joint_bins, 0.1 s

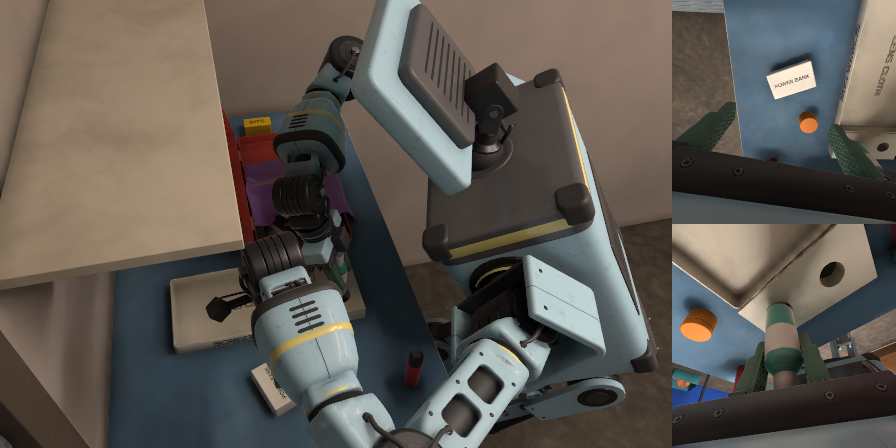R joints 143 1 -104 94 -47 76 87, 356 78 97, -37 3 -93, -9 -100 0, 35. L joints 152 62 -100 120 110 -97 68, 421 289 168, 0 0 -100, 18 -98 0, 110. Torso joints 329. Base. Camera 277 751 951, 9 -68 -72, -99 -14 1

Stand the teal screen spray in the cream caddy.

128 128 128 130 128 126 130 2 128 128 128 128 128 128 128 255 128 128 128 128
